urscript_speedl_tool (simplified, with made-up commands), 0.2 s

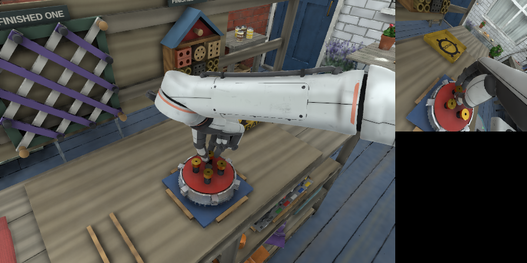R 49 488 506, -1 100 1, 67 0 74, 15, tips 21 48 176, 34 85 178, 9 84 178, -14 60 79, -31 59 72. Base. Camera 614, 2 63 78, 100 -3 0

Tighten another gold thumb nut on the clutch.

speedl(in_tool([0.000, -0.001, 0.000, -0.01, -0.01, 0.25]), a=5)
rq_move(254)
set_thumb([0.000, 0.000, 0.000])
set_index([0.000, 0.000, 0.000])
set_middle([0.000, 0.000, 0.000])
set_ring([0.000, 0.000, 0.000])
set_little([0.000, 0.000, 0.000])
set_base([0.000, 0.000, 0.00])
